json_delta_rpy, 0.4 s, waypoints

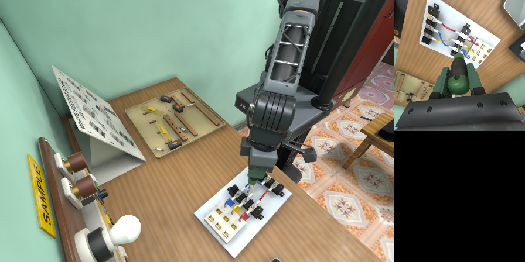R 482 273 1014, -1 1 -100, 72 70 0, 31. Base. Camera 796 447 1484, -41 -56 -72, -81 58 0

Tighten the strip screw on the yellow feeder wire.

{"arm": {"position": {"x": -1.4, "y": -0.5, "z": -7.5}, "rotation": {"roll": 0.2, "pitch": -0.1, "yaw": -24.6}, "grip": 0.23}}
